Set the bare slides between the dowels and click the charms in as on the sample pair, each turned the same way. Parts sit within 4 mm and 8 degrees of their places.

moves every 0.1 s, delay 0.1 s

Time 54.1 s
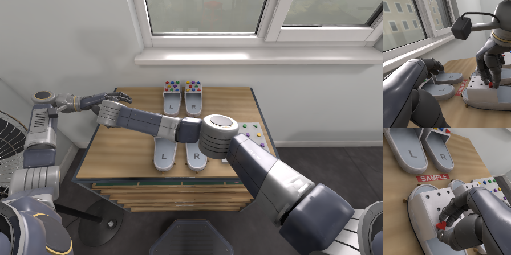C553 R465634343501600501577499564013t514532625i524561626m506558626r490541562l479540556e519583303 L427619356565576492432553449096t515523617i521384618m504383619r488383615l472386595e401604279 E500552

Rt501499499i500501499m500504499
Rt501501499m500502499r500499503
Rr500500502l500500502
Rt500501500r500500502
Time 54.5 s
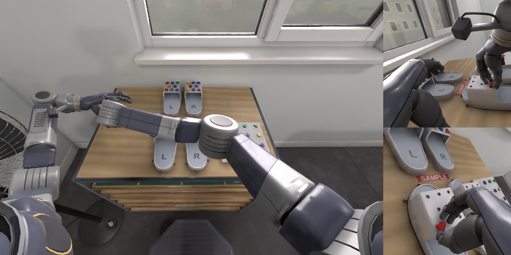C553 R465634343501600501577499564019t515530624i523564625m506564625r490540565l479540558e519583303 L427619356565576492432553449096t515523617i521384618m504383619r488383615l472386595e401604279 E500552

Rm500499500r500500501
Rl500499501
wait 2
R501492499
R502487500
R507490505500495500500e510494507
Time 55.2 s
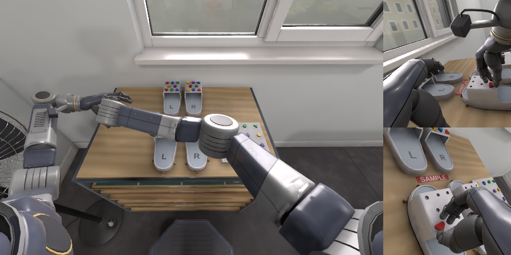C553 R465632343501600501577499564018t515530624i523564625m506563625r490540566l478539560e519583303 L427619356565576492432553449096t515523617i521384618m504383619r488383615l472386595e401604279 E500552

R512498510500491500500
R510507508500493501500
R504512502
R500513499
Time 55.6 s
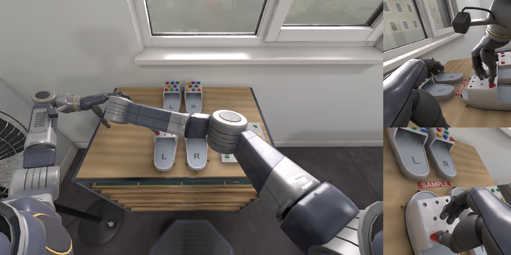C553 R468632347500600501571499571018t515530624i523564625m506563625r490540566l478539560e524582306 L427619356565576492432553449096t515523617i521384618m504383619r488383615l472386595e401604279 E500552

R501517498
R502516499
R503516500t501497501
Rt502495502
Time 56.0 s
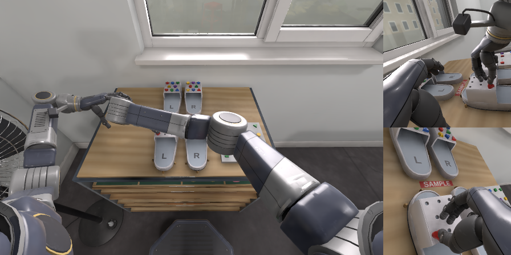C553 R467633348499600501570500571015t514533623i523564625m506563625r490540566l478539560e524583307 L427619357565576492432553449096t515523617i521384618m504383619r488383615l472386595e401604280 E500552

hold
R503514499t503493502i500502500m500502500
R503507499t503492502
R505497499t504491503
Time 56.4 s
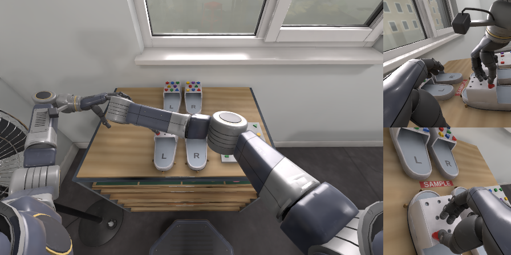C553 R467633348499600501570500571017t514532623i523565625m506564625r490540566l478539560e524583307 L427619357565576492432553449096t515523617i521384618m504383619r488383615l472386595e401604280 E500552

R513485500501500498500
R523475502501498499500
R536478504501494500500t499502499e539496514
R547489507500490500500t498504498e552501513
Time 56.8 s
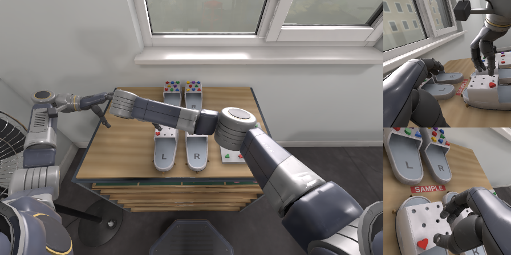C553 R475626348500600501569499573027t517524626i523566625m506565625r490540566l478539560e530582308 L427619356565576492432553449096t515523617i521384618m504383619r488383615l472386595e401604279 E500552

R552498508500489499500e557505508
R551502509500489500500e557506503
R550502508500488500500t499501500e557505498
R551501508500488500500e557504493
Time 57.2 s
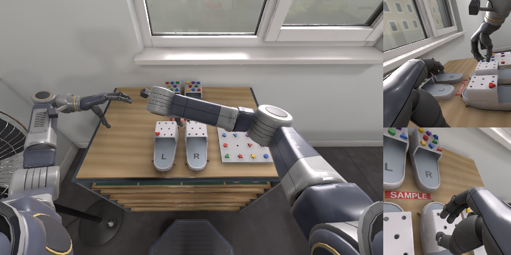C553 R496625352500600501556499583023t515528624i523566625m506565625r490540566l478539560e554583311 L427619356565576492432553449096t515523617i521384618m504383619r488383615l472386595e401604279 E500552

R551501508500489500500e555503488
R551502508500489500500e555503483
R551502508500489500500e552502479
R551502509500489500500e550501475
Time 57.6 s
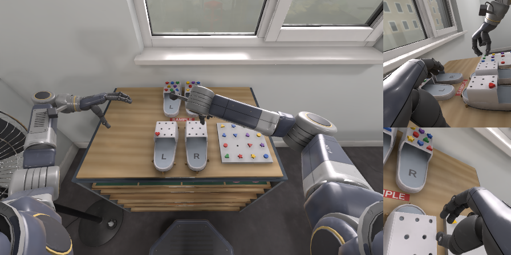C553 R518626355500600501540499592022t515528624i523566625m506565625r490540566l478539560e579585306 L427619356565576492432553449096t515523617i521384618m504383619r488383615l472386595e401604279 E500552

R551501509500488500500e547500472
R551501508500488500500e543500469
R552501508500489500500e538500467
R551502508500489500500e533499467
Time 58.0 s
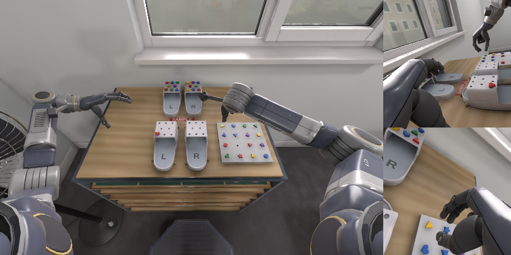C553 R540627359500600501523499597022t515528624i523566625m506565625r490540566l478539560e600585294 L427619356565576492432553449096t515523617i521384618m504383619r488383615l472386595e401604279 E500552

R551504509500489500500e529499467
R549507509500489500500e523502469
R540517506501489500500e516506473
R529527504501491500500
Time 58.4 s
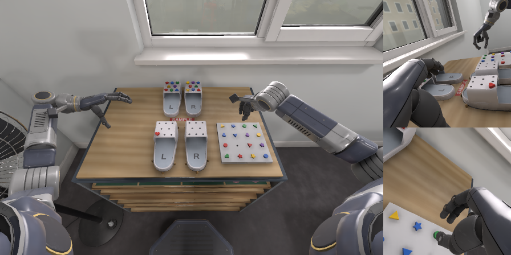C553 R561630363500600501507499600022t515528624i523566625m506565625r490540566l478539560e612585280 L427619356565576492432553449096t515523617i521384618m504383619r488383615l472386595e400604279 E500552

R516528502500495500500
R506524500
R501514499
hold
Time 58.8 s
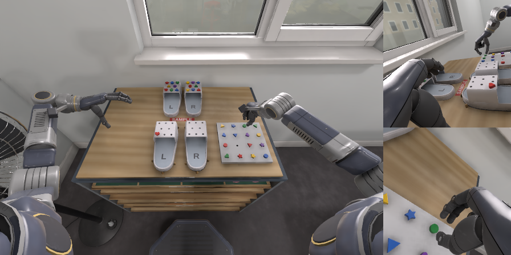C553 R567641364499600501500499600022t515528624i523566625m506565625r490540566l478539560e614590273 L427619356565576492432553449096t515523617i521384618m504383619r488383615l472386595e400604279 E500552

hold
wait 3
R499499499
hold
hold
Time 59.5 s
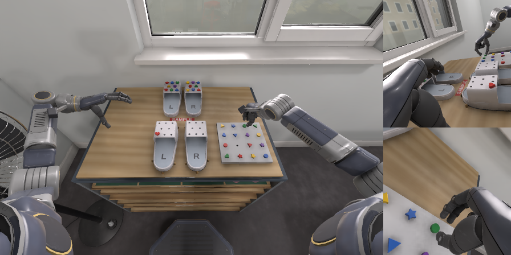C553 R567641364499600501500499600022t515528624i523566625m506565625r490540566l478539560e614591273 L427619356565576492432553449096t515523617i521384618m504383619r488383615l472386595e400604279 E500552

R500499499
hold
R500500500
R500506499500499499500
R500511499
R500512499
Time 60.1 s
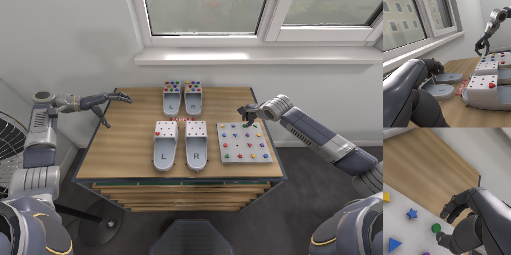C553 R567643364500600501499499600022t515528624i523566625m506565625r490540566l478539560e614591273 L427619356565576492432553449096t515523617i521384618m504383619r488383615l472386595e400604279 E500552

R500510499501500500500e499503499
R500508498
R500505499
R500503499
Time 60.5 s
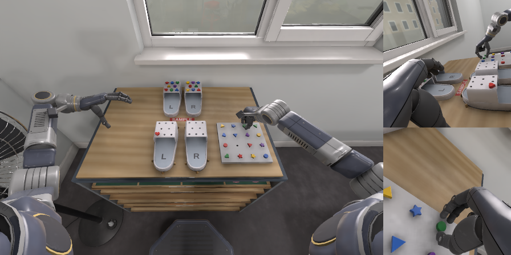C553 R567647364500600502499498600022t515528624i523566625m506565625r490540566l478539560e613593272 L427619356565576492432553449096t515523617i521384618m504383619r488383615l472386595e400604279 E500552

hold
hold
Rt501504500i500496500m500496500
hold
Ri500496500m500496500
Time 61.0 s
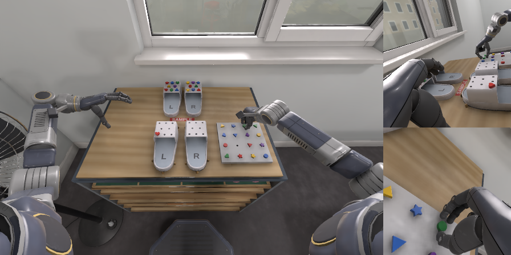C553 R567647365500600502499498600020t515529624i523564625m506563625r490540566l478539560e613593273 L427619356565576492432553449096t515523617i521384618m504383619r488383615l472386595e401604279 E500552

Rt500505500i500495500m500496500
Rt500505500m500496500
Rt500505500i500495500m500496500
Rt500501500i500501500m500495500
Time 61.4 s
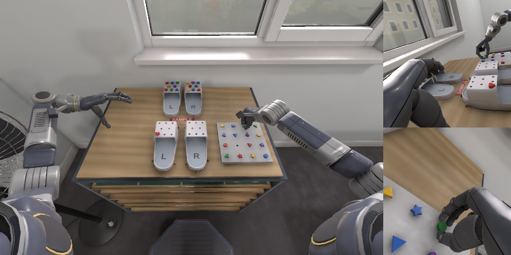C553 R567647365500600502499498600013t515531625i524560626m506559625r490540566l478539560e613593273 L427619356565576492432553449096t515523617i521384618m504383619r488383615l472386595e401604279 E500552

Rt501505498i500498499m500499499
R500499499m500500499r500500498l501500498
R500495498r500500497
R500493499l501500497
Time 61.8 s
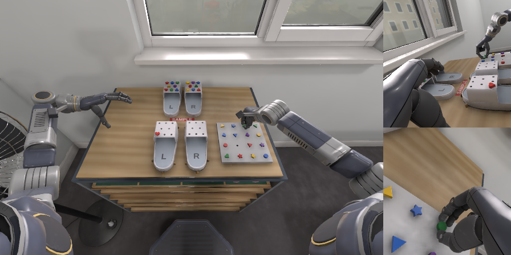C553 R567647364500600502499498600012t515532624i524560625m506559625r490540565l479539559e613593273 L427619356565576492432553449096t515523617i521384618m504383619r488383615l472386595e400604279 E500552

R501495499i499497499m500498499l500501498
hold
hold
hold
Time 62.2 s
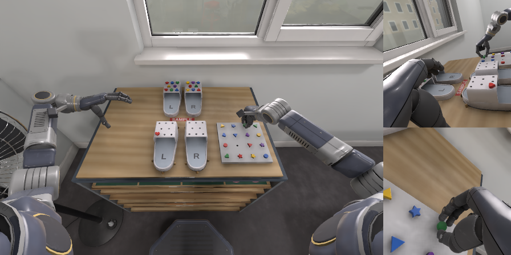C553 R567645364500600502499498600012t515532624i524560625m506559625r490540563l479540556e613593272 L427619356565576492432553449096t515523617i521384618m504383619r488383615l472386595e400604279 E500552

R500494499
R500488499
R500481499
R499474499e504486505
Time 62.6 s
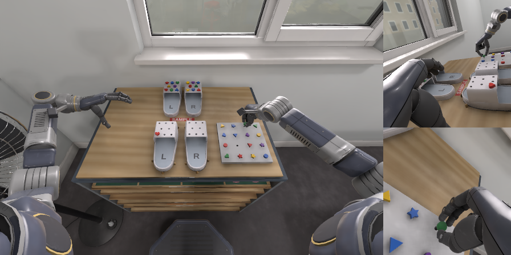C553 R567642364500600502500498600012t515532624i524560625m506558625r490540563l479540556e614592273 L427619356565576492432553449096t515523617i521384618m504383619r488383615l472386595e400604279 E500552

R493466498e503481510
R485462496e501481513
R472470492e495487517
R459481490e488493522
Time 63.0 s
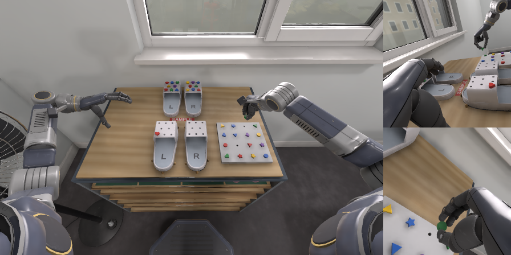C553 R562627363500600502499498600012t515532624i524560625m506558625r490540563l479540556e615585276 L427619356565576492432553449096t515523617i521384618m504383619r488383615l472386595e400604279 E500552

R453491489e483498525
R451497488e479500527
R451500487e476502527
R451500487e474501527
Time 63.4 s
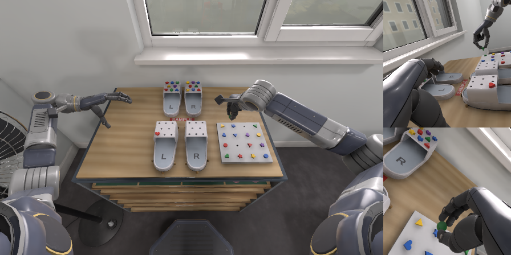C553 R542624359500600502499498600012t515532624i524560625m506558625r490540563l479540556e609583286 L427619356565576492432553449096t515523617i521384618m504383619r488383615l472386595e400604279 E500552

R451499488e470500528
R452499488e467499527
R452499488e464498526
R452499488
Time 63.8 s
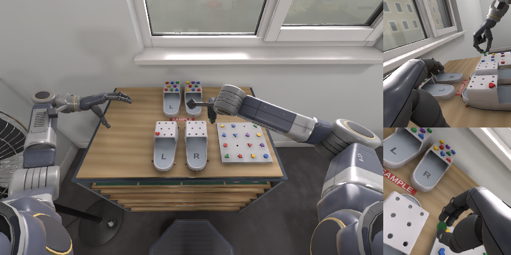C553 R520624354500600502500498600012t515532624i524560625m506558625r490540563l479540556e596583298 L427619356565576492432553449096t515523617i521384618m504383619r488383615l472386595e401604279 E500552

R452499488
R452499487e457499519
R452499487e456497517
R452499488e455497514
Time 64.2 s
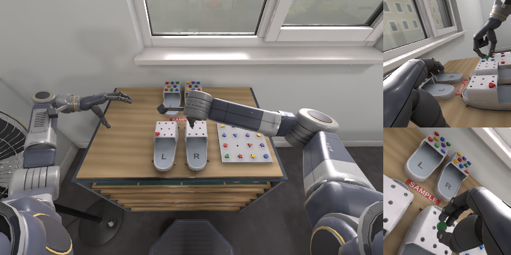C553 R499624349501600502499498600012t515532624i524560625m506558625r490540563l479540556e579583307 L427619356565576492432553449096t515523617i521384618m504383619r488383615l472386595e401604279 E500552

R453500488e455497510
R456500489e457498506
R464501491e465499503
R474503492e474500501
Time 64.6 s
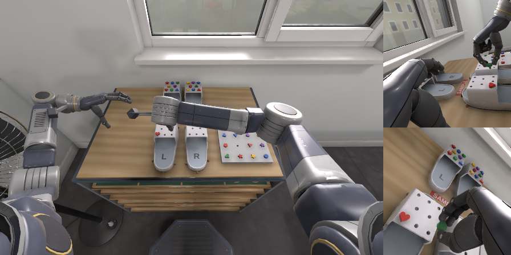C553 R479625344501600502499498600012t515532624i524560625m506558625r490540563l479540556e560582312 L427619356565576492432553449096t515523617i521384618m504383619r488383615l472386595e401604279 E500552

R484506495e484501500
R492508497
R497505498
hold
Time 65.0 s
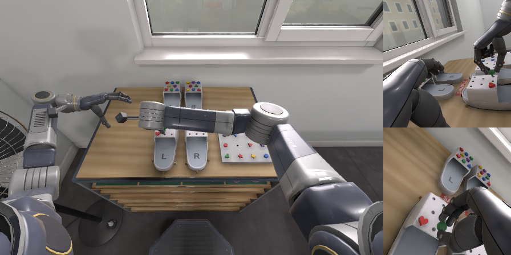C553 R472627343501600502499498600012t515532624i524560625m506558625r490540563l479540556e551582312 L427619356565576492432553449096t515523617i521384618m504383619r488383615l472386595e401604279 E500552

hold
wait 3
R502500499
hold
hold
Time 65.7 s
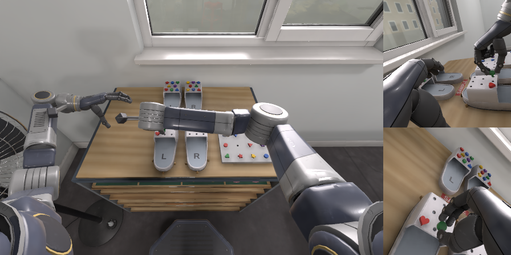C553 R472627343500600502499498600012t515532624i524560625m506558625r490540563l479540556e551582312 L427619356565576492432553449096t515523617i521384618m504383619r488383615l472386595e401604279 E500552

hold
R502505500
R502510500
R502510500
R502507500
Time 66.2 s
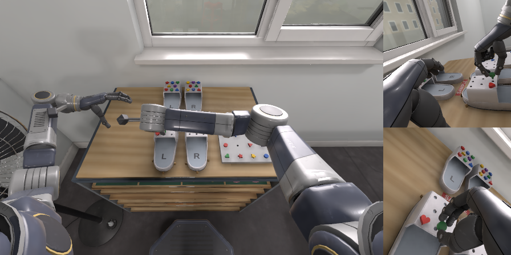C553 R472630343500600502499498600012t515532624i524560625m506558625r490540563l479540556e552583312 L427619356565576492432553449096t515523617i521384618m504383619r488383615l472386595e401604279 E500552

R501506499
R501506499
R501504499
hold
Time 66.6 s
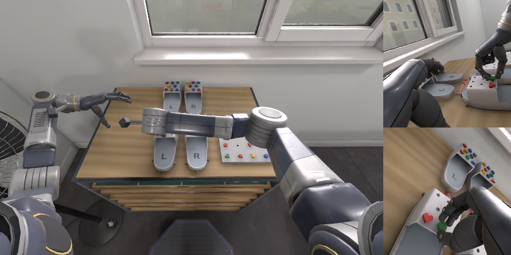C553 R473633343500600502499498600012t515532624i524560625m506558625r490540563l479540556e552585311 L427619356565576492432553449096t515523617i521384618m504383619r488383615l472386595e401604279 E500552

hold
hold
Rt500502500i500498500m500499500
Rt499500500i500499500m500500501
Rt500498500i500502500m500502500
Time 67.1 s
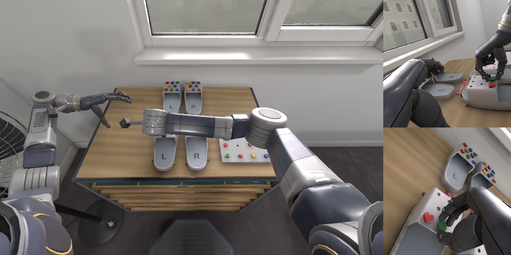C553 R473633343500600502499498600013t515531624i524560626m506558625r490540563l479540556e552585311 L427619356565576492432553449096t515523617i521384618m504383619r488383615l472386595e401604279 E500552

Rt500497500i500503500m500503500
Rt500497500i500504500m500504500
Ri500504500m500505500r500500501
Rr500500502l500500502
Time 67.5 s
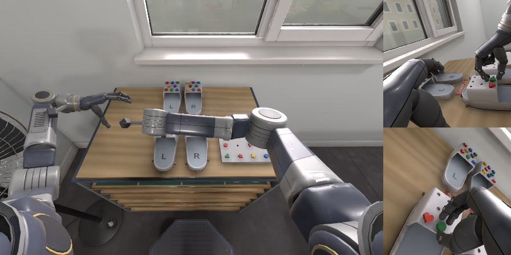C553 R473633343500600502499498600019t514528624i524563626m506562625r490540563l479540556e552585311 L427619356565576492432553449096t515523617i521384618m504383619r488383615l472386595e401604279 E500552

Rt501500500
R500496499m500501500r500500502
R501489499l500500501
R501488504
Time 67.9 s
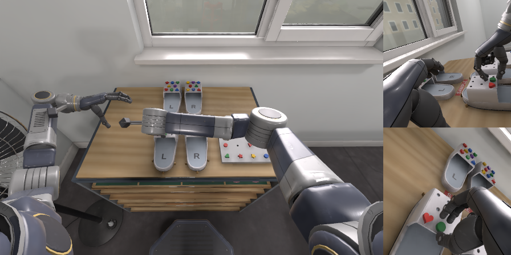C553 R472632343500600502499498600022t515528624i524565626m506565625r490540565l479540558e552585311 L427619356565576492432553449096t515523617i521384618m504383619r488383615l472386595e401604279 E500552

R501495514l500499501
R500503516499501501500r500500501e498496501
R500510508
R501513501500500500500
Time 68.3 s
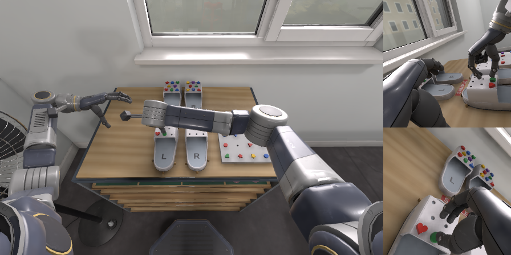C553 R472631348500600501500499600022t515528624i524565626m506565625r490540566l478539559e551583312 L427619356565576492432553449096t515523617i521384618m504383619r488383615l472386595e401604279 E500552

R502514498
R502516499
Rt500499501
hold
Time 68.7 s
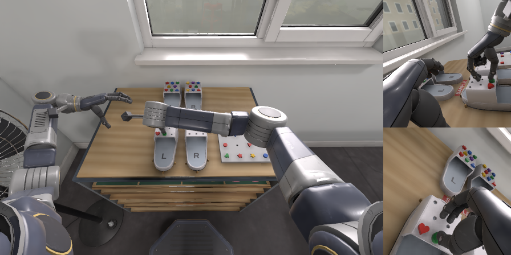C553 R472633350499600501500499600021t515529623i524565626m506565625r490540566l478539559e551584313 L427619357565576492432553449096t515523617i521384618m504383619r488383615l472386595e401604280 E500552

Rt501498501
R503516499
R503511499t502498502
R504501499
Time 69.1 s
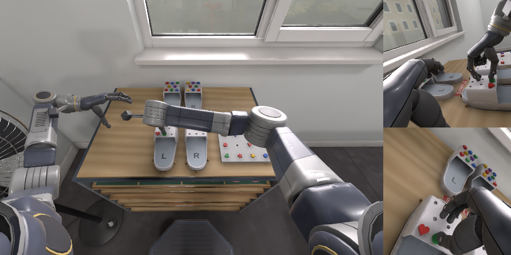C553 R472632350499600500500500600021t514529623i524565626m506565625r490540566l478539559e551584313 L427619357565576492432553449096t515523617i521384618m504383619r488383615l472386595e401604280 E500552

R510490499501502499500
R519478499502504500500
R532475499502509500500t499501499e520489503
R545485499501514500500
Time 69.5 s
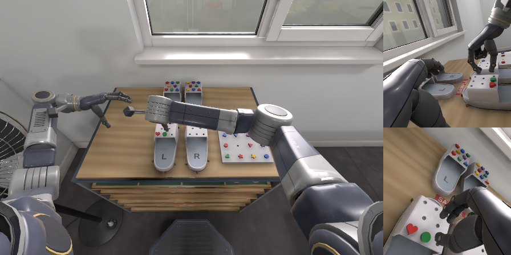C553 R478626349500600501504499600023t516527626i524565626m506565625r490540566l478539559e554583311 L427619356565576492432553449096t515523617i521384618m504383619r488383615l472386595e401604278 E500552

R552496499500517500500
R553501501500519500500e530506494
R553503501500519499500e529505493
R553503501499518499500e529506491
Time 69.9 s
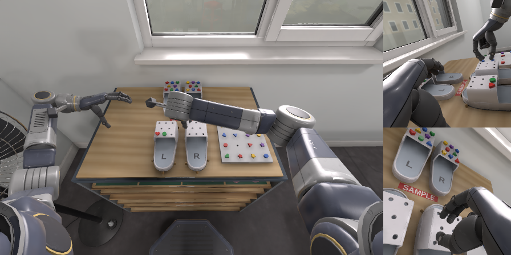C553 R499625349500600502530499595022t515528624i524565626m506565625r490540566l478539559e567583310 L427619356565576492432553449096t515523617i521384618m504383619r488383615l472386595e401604279 E500552

R553502500499518500500e529506489
R553502500500518500500e529506487
R553503501500518499500e528506486
R553503501500519499500e526505486
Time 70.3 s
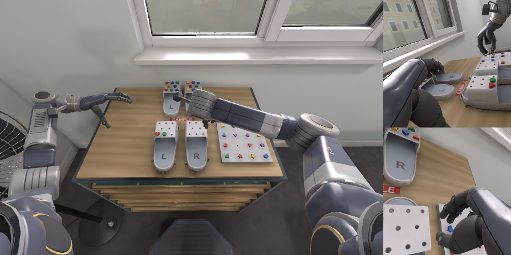C553 R522626350500600501555499584022t515528624i524565626m506565625r490540566l478539559e580586305 L427619356565576492432553449096t515523617i521384618m504383619r488383615l472386595e401604279 E500552

R553503501500519500500e526506484
R552504501500518500500e525505483
R547512500500517500500e519507484
R538523500500517499500
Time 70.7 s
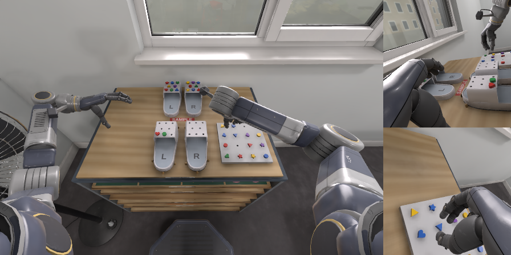C553 R545628350500600501576499565022t515528624i524565626m506565625r490540566l478539559e592589298 L427619356565576492432553449096t515523617i521384618m504383619r488383615l472386595e401604279 E500552

R524529500500513499500
R510527500500506500500
R503519499500502500500
R501508499
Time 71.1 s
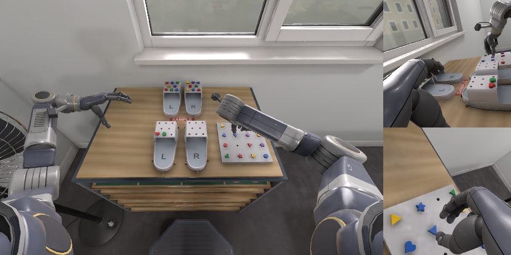C553 R553640351501600500585499553022t515528624i524565626m506565625r490540566l478539559e595594293 L427619356565576492432553449096t515523617i521384618m504383619r488383615l472386595e400604279 E500552

R500502499
hold
hold
hold
R500506499
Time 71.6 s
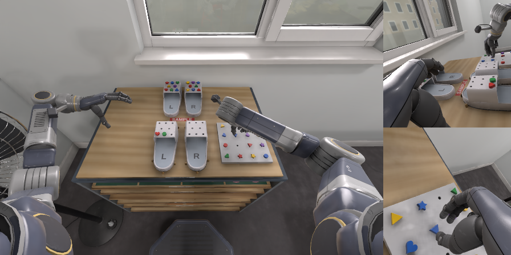C553 R553641351501600500585499553022t515528624i524565626m506565625r490540566l478539559e595596292 L427619356565576492432553449096t515523617i521384618m504383619r488383615l472386595e401604279 E500552

R500512498e499502499
R499512498
R500509499501500500500
R500508499
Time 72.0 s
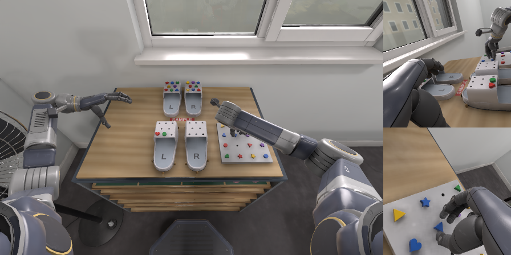C553 R553645350501600500585499553022t515528624i524565626m506565625r490540566l478539559e595597292 L427619356565576492432553449096t515523617i521384618m504383619r488383615l472386595e401604279 E500552

R500506499
hold
hold
hold
Rt500504500i500494500m500495500
